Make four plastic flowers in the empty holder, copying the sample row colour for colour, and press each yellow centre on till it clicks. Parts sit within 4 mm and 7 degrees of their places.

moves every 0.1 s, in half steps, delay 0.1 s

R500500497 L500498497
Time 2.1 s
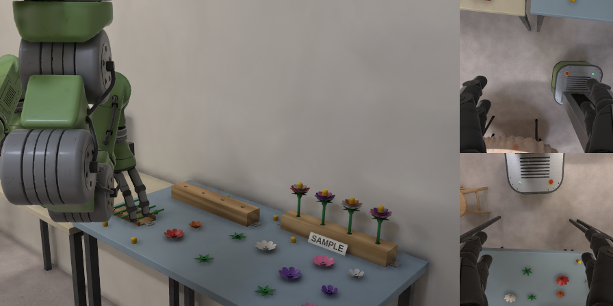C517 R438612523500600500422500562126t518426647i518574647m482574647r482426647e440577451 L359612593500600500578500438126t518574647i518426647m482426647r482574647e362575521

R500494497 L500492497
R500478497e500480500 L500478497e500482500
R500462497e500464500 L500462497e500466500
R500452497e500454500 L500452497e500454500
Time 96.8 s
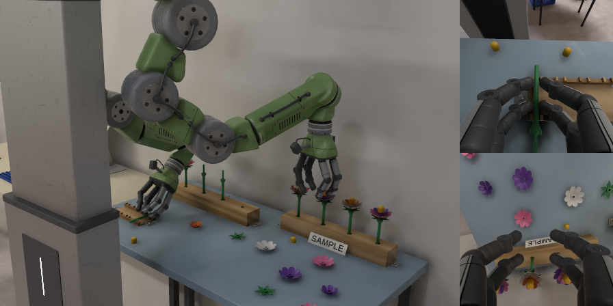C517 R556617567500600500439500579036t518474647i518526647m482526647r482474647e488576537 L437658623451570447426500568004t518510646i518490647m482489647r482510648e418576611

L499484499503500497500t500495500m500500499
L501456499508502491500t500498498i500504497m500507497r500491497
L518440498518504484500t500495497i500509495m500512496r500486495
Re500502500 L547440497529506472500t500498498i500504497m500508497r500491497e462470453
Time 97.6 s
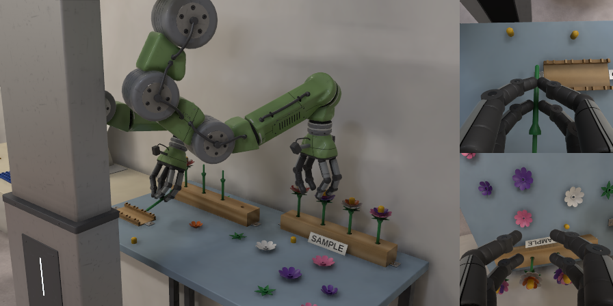C517 R555617567500600500439500579036t518474647i518526647m482526647r482474647e488577537 L451644623470591472431499572000t518507646i518494646m482490647r482510647e407572599

L592476499535508456500
L590476497535508456500
L590476497535510456500
L589478499535510454500
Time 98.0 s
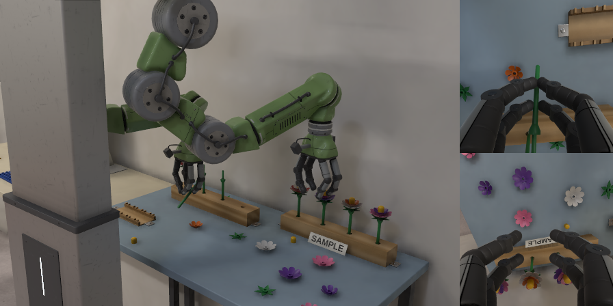C517 R556617567500600500438500579036t518474647i518526647m482526647r482474647e488577537 L471639624498600498435500576000t518507646i518494646m482490647r482510647e402576594

L591478500535510454500
L591478500534508452500
L591480500534508452500
L589488499531510452500
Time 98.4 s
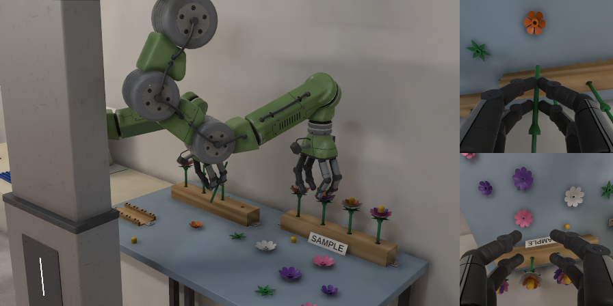C517 R556617567500600500439500579036t518474647i518526647m482526647r482474647e488577537 L491634625529593522441499580000t518507646i518494646m482490647r482510647e398581592

L572500499527510457500
L542522499520506467500
L517526499514504480500
L503516500507502490500
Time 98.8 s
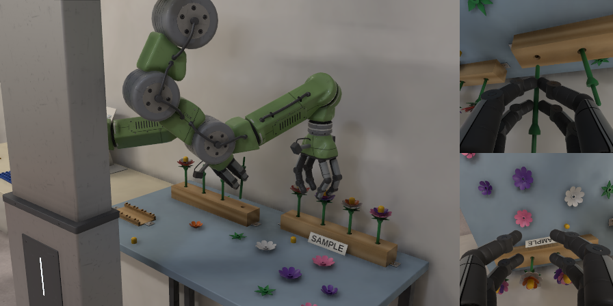C517 R556617567500600500439500579036t518474647i518526647m482526647r482474647e488577537 L507634625555575536445500584000t518507646i518494646m482490647r482510647e396585592

hold
hold
hold
hold
L496506502499500499500
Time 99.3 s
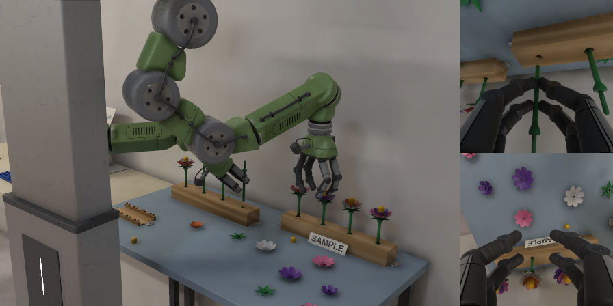C517 R556617567500600500439500579036t518474647i518526647m482526647r482474647e488577537 L508636625559572538446500584000t518507646i518494646m482490647r482510647e395586592

L496512502
L494514503497500497500
L496512502
L496516502
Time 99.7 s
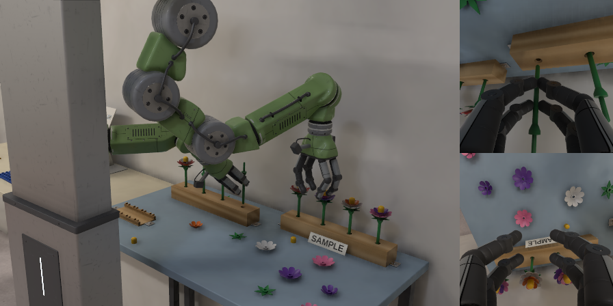C517 R556617567500600500439500579036t518474647i518526647m482526647r482474647e488577537 L508638626559572537446502584000t518507646i518494646m482490647r482510647e394586592

L497520500
L497526500
L499530499
L499534499
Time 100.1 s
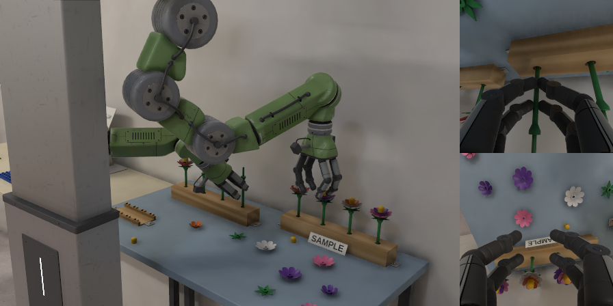C517 R556617567500600500439500579036t518474647i518526647m482526647r482474647e488577537 L507642626560572536446502584000t518507646i518494646m482490647r482510647e394587592

L499532499
L497520500
hold
hold
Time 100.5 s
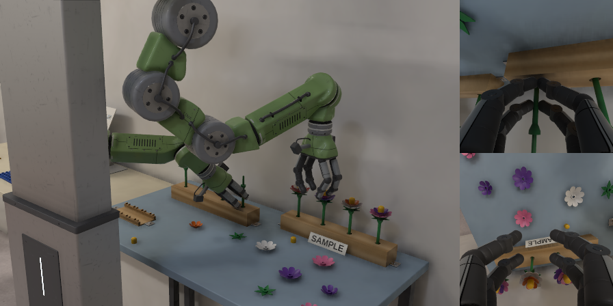C517 R556617567500600500439500579036t518474647i518526647m482526647r482474647e488577537 L507649626560572536446502584000t518507646i518494646m482490647r482510647e395588592

Lt500498499
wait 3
L497496500
hold
hold
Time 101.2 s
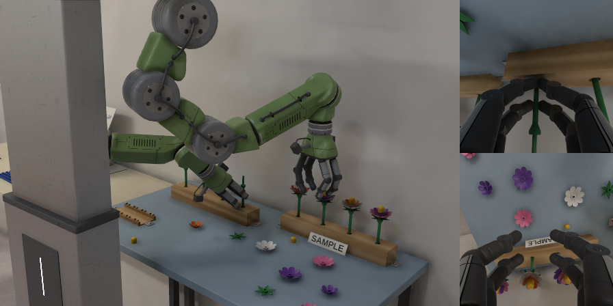C517 R556617567500600500439500579036t518474647i518526647m482526647r482474647e488577537 L507649626560572536446502584000t518507646i518494646m482490647r482510647e395588592

Lt500498499
hold
Lt500500499i500501499m500506497r500494498
Lt500505500i500495500m500499498r500501499
Lt500511501i500488501m500492500r500509500
Lt500512501i500486501m500490500r500511500
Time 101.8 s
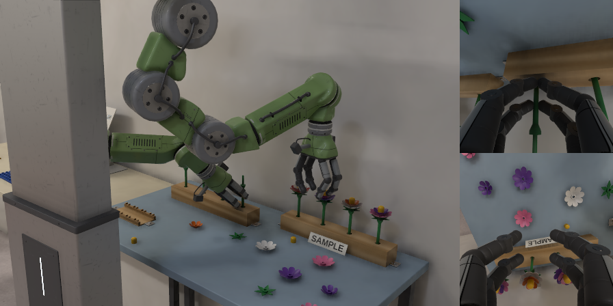C517 R556617567500600500439500579036t518474647i518526647m482526647r482474647e488577537 L507649626560572536446502584000t518509646i518493646m482489647r482510647e395588592

Li500489501m500490500r500510500
Lt500504500m500494500
Lm500498500r500502500
hold
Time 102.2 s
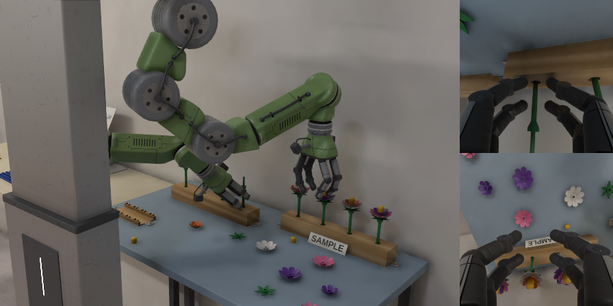C517 R556617567500600500439500579036t518474647i518526647m482526647r482474647e488577537 L507649626560572536446502584024t518520647i518480647m482479647r482521647e395588592

L490488493499500501500
L475466485497500503500
L466438484495498506500
L463412493490492513500
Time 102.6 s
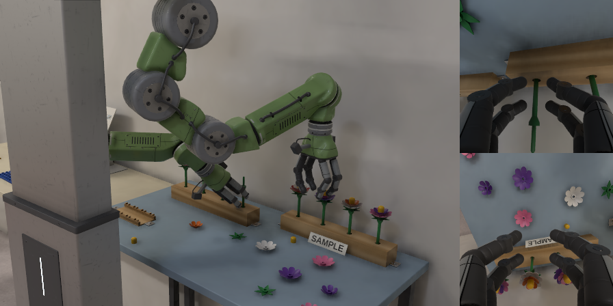C517 R556618567500600500439500579036t518474647i518526647m482526647r482474647e488577537 L505646625559572536446503584025t518521647i518479647m482479647r482521647e393587592

L468398514486490520500
L473402540487490523500
L482420568485490525500
L494442594484488523500
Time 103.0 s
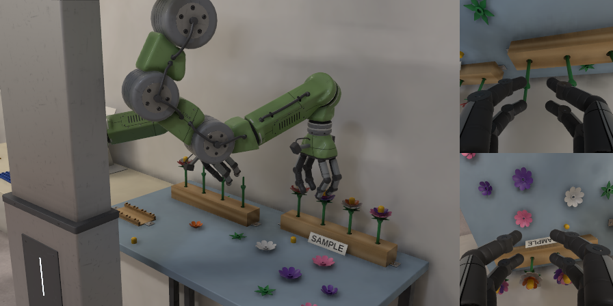C517 R555617567500600500439500579036t518474647i518526647m482526647r482474647e488577537 L498627627548581532441503581025t518521647i518479647m482479647r482521647e393583591

L502466609485488522500
L506486616485490522500
L508506614485490522500
L506526607484488520500
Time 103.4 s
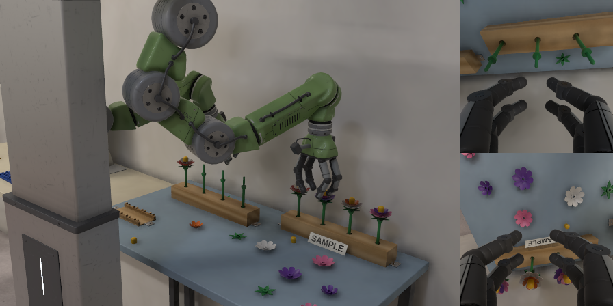C517 R556617567500600500439500579036t518474647i518526647m482526647r482474647e488577537 L498619648532591525435502576025t518521647i518479647m482479647r482521647e410578598

L504552595484488520500
L504574578484490520500
L503592558484490520500
L503600538484490517500
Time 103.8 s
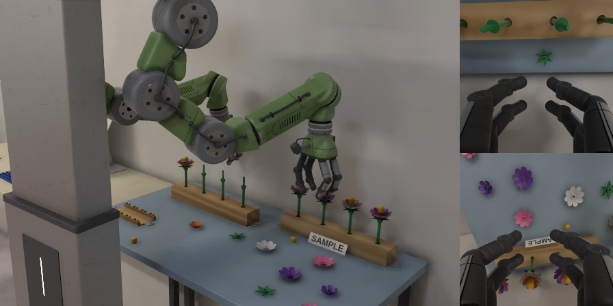C517 R556617567500600500438500579036t518474647i518526647m482526647r482474647e488577537 L499630668517598515429501571025t518521647i518479647m482479647r482521647e426574613

L501592520486490515500
L499570507490492510500
L497542500495496506500
L497518497
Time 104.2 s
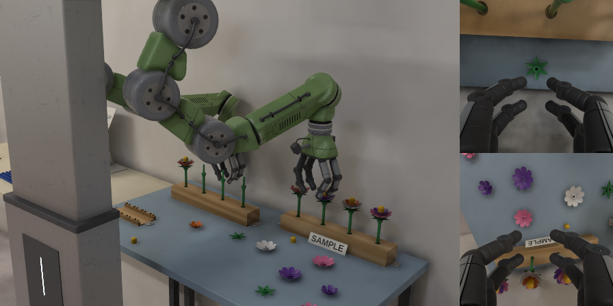C517 R556617567500600500438500579036t518474647i518526647m482526647r482474647e488577537 L499648673504600505425500566025t518521647i518479647m482479647r482521647e437571623

hold
hold
hold
L500512503504494496500t500505500i500495500m500495500r500505500
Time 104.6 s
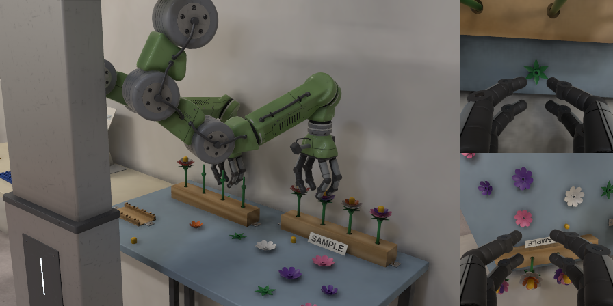C517 R556617567500600500439500579036t518474647i518526647m482526647r482474647e488577537 L499651673503600504424500565025t518521647i518479647m482479647r482521647e438571624

L500524503508490494500
L499534501507492496500
L500534500
L499534499501500499500i500499500
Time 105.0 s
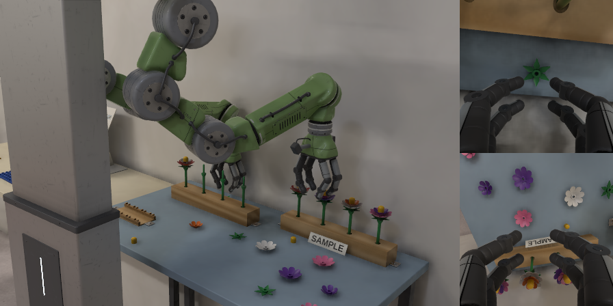C517 R556617567500600500439500579036t518474647i518526647m482526647r482474647e488577537 L500656674506600508421500561035t518525647i518475647m482475647r482526647e437573623

L497530497
L499516499
L499504499
hold
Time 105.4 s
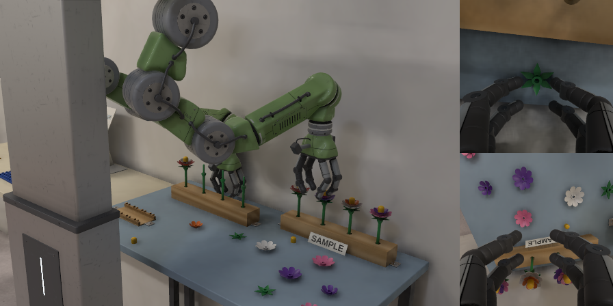C517 R556617567500600500439500579036t518474647i518526647m482526647r482474647e488577537 L500661674506599508421500561035t518526647i518474647m482474647r482526647e438574624

hold
L497500500t500497500i500503500m500503500r500496500
L497502500t500491500i500509500m500509500r500491500
Lt500496500i500503500m500503500r500497500
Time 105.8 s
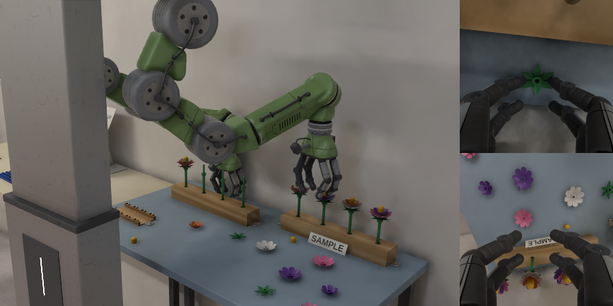C517 R556617567500600500439500579036t518474647i518526647m482526647r482474647e488577537 L500661674506599508421500562035t518525647i518475647m482475647r482526647e438574624

Lt500496499i500508498m500507498r500493498
Lt500498500i500503500m500503500r500497500
Lt500495500i500505500m500505500r500495500
Li500504501r500496501
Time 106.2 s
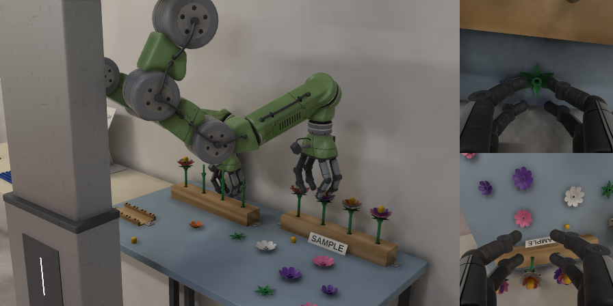C517 R556617567500600500439500579036t518474647i518526647m482526647r482474647e488577537 L500662674506599508421500562021t518519646i518482646m482482646r482518646e438574624

Lt500499499i500503499r500497499
Lt500497499i500506498m500505498r500494498
hold
L499496499
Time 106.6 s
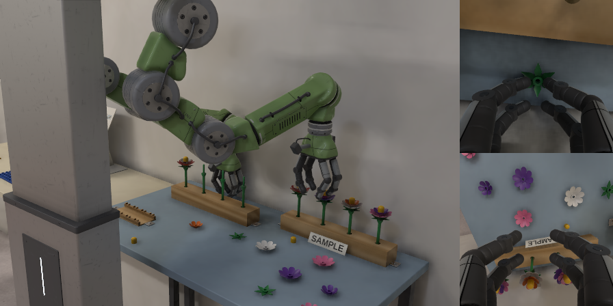C517 R556617567500600500439500579036t518474647i518526647m482526647r482474647e488577537 L500662674506599508421500562015t518516646i518485646m482486646r482513646e438574624

L499492499
L499468499500504500500m500501500
L496440499500510500500
L491414495500520500500t500496499m500501500
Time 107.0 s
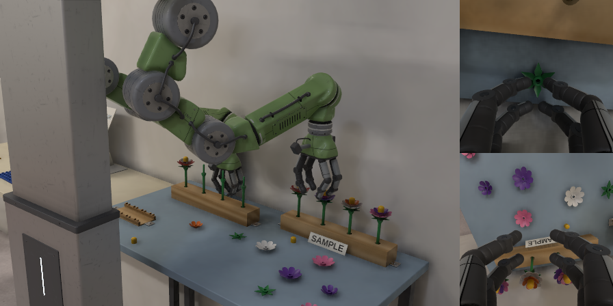C517 R556617567500600500439500579036t518474647i518526647m482526647r482474647e488577537 L500659674506599508422500562015t518516647i518485646m482489645r482511645e438574623

L486400489500530500500i500505499m500501500
L480394481500536500500
L472396474500536500500i500506498
L464404466499536501500
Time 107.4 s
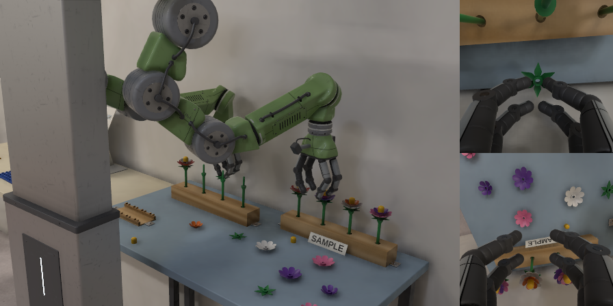C517 R556617567500600500439500579036t518474647i518526647m482526647r482474647e488577537 L498640672508599507435500576015t518516647i518485647m482489645r482511645e432572619

L455410460499536501500
L448420454499536501500
L446434449499534501500
L458472460499526501500
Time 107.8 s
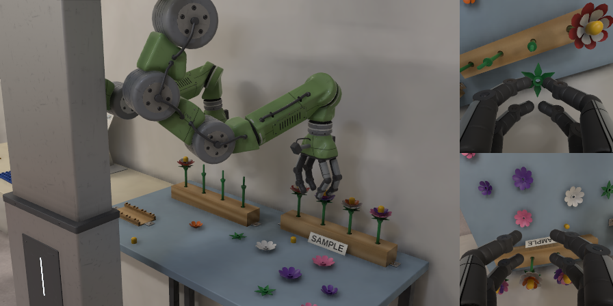C517 R556617567500600500439500579036t518474647i518526647m482526647r482474647e488577537 L488619662511599505460500591014t518516647i518485646m482490645r482510645e421569611

L475508477499518501500
L488518492
L496510499
L497502500499500501500
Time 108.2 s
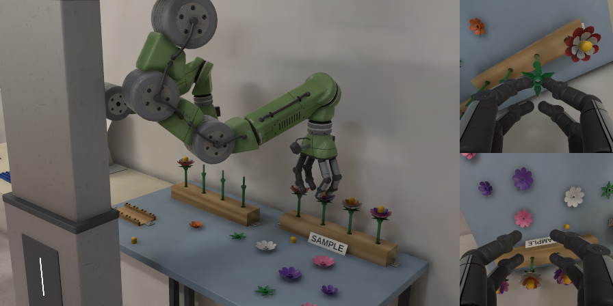C517 R556617567500600500439500579036t518474647i518526647m482526647r482474647e488577537 L484619658511599503470500595014t518516647i518485646m482490645r482510645e418570608

L499500499
hold
L497500497
L497510497500500503500
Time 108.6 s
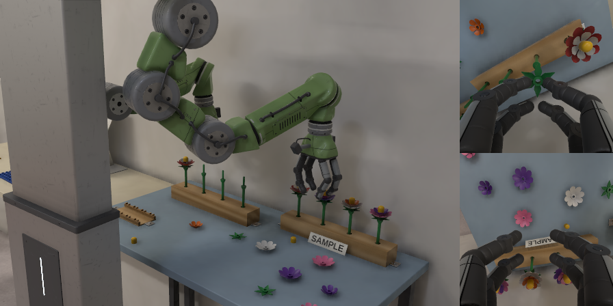C517 R556617567500600500438500579036t518474647i518526647m482526647r482474647e488577537 L484619658510599503470500595014t518516647i518485646m482490645r482510645e418570609

L498520496500500506500
L500524497499500507500
L500524497499502507500
L500526497
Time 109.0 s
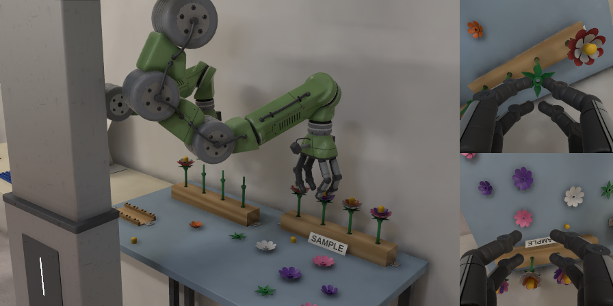C517 R556617567500600500439500579036t518474647i518526647m482526647r482474647e488577537 L484623658507600503470500595014t518516647i518485646m482490645r482510645e419571609

L499524499
L496524499
L496524499
L499528499
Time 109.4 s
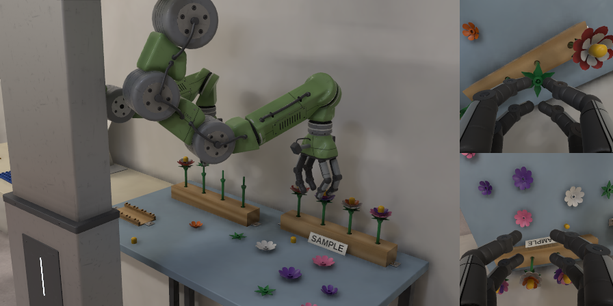C517 R556617567500600500439500579036t518474647i518526647m482526647r482474647e488577537 L484629657505600502471499596014t518516647i518486646m482490645r482510645e420573609

L499526499
L499516499
hold
hold
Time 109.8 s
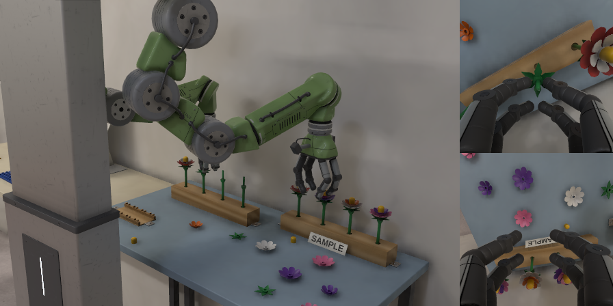C517 R556617567500600500439500579036t518474647i518526647m482526647r482474647e488577537 L484633657505600502471499596014t518516647i518486646m482490645r482510645e419574609

hold
hold
hold
hold
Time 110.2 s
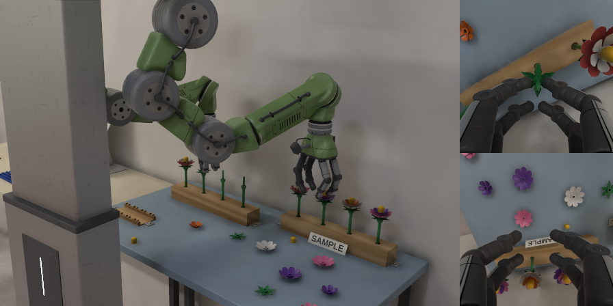C517 R556617567500600500439500579036t518474647i518526647m482526647r482474647e488577537 L484633657505600502471499596014t518516647i518486646m482490645r482510645e419574609

Lt500497498i500504498m500499500r500501500
Lt500502499i500498499m500493501r500507501
Lt500508500i500491500m500487502r500513502
Lt500510501i500489501m500486502r500514502
Li500490501r500510501
Lt500504500
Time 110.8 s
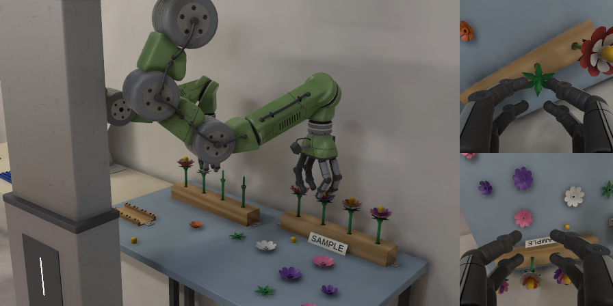C517 R556617567500600500439500579036t518474647i518526647m482526647r482474647e488577537 L484633657505600502471499596027t518522647i518479646m482479646r482521646e419574609

hold
hold
hold
L499496499
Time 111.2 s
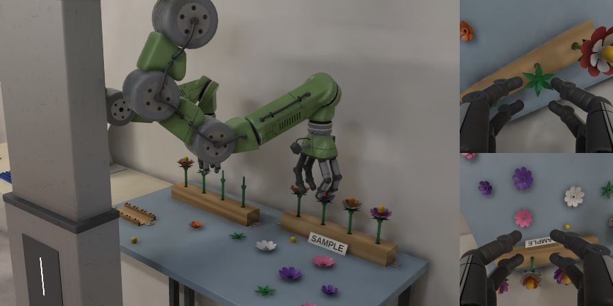C517 R556617567500600500439500579036t518474647i518526647m482526647r482474647e488577537 L484633657505600502471499596036t518526647i518474647m482475647r482526647e419574609

L499492499
L497486500
L497470500500498500500
L494446500500494500500
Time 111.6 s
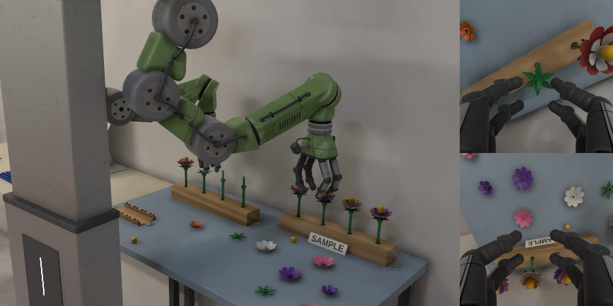C517 R556617567500600500439500579036t518474647i518526647m482526647r482474647e488577537 L484632657505600502471499596037t518526647i518474647m482475647r482526647e419574609

L476434508500486500500
L440440520500478503500
L410454531497470503500
L395468536499468501500
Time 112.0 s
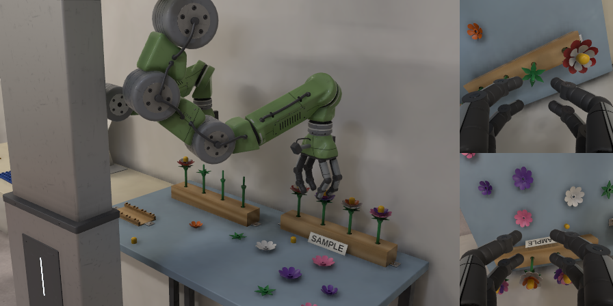C517 R556618567500600500438500579036t518474647i518526647m482526647r482474647e488577537 L476619660504600503459499591037t518526647i518474647m482475647r482526647e415570608

L388478537499468501500
L386484533499468504500
L386486530499468504500
L385490529499468504500e467488483
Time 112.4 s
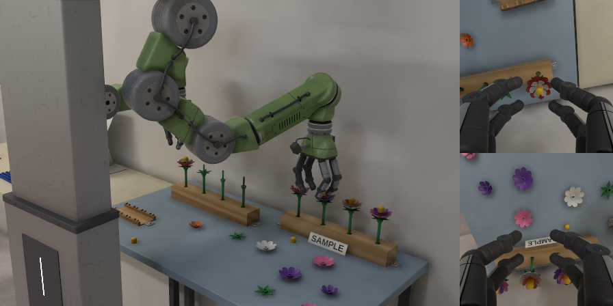C517 R555617567500600500439500579036t518474647i518526647m482526647r482474647e488577537 L456615667503600503442500581037t518526647i518474647m482475647r482526647e408569606

L383492528499468501500
L383492525499470501500
L382496521497470503500
L382496521499468504500
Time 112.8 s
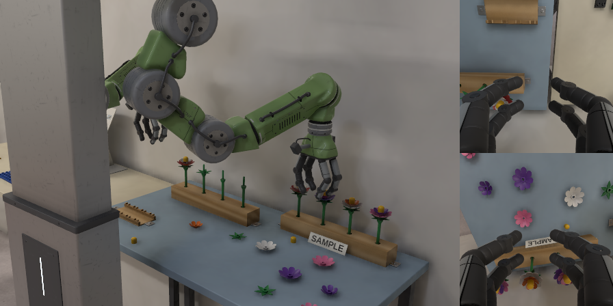C517 R556618567500600500438500579036t518474647i518526647m482526647r482474647e488576537 L433613672502600502425500566037t518526647i518474647m482475647r482526647e402567602

L383498519499468504500
L382500518499468501500
L383502516499468501500
L384506515499468501500
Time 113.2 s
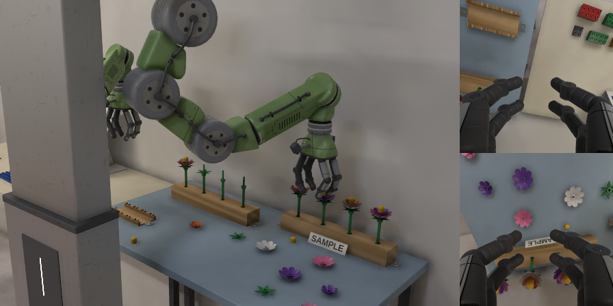C517 R555617567500600500439500579036t518474647i518526647m482526647r482474647e488576537 L409612677501600501412501548037t518526647i518474647m482475647r482526647e399567601

L406516513497474503500
L444530507500480503500
L475530504500488503500
L490516499
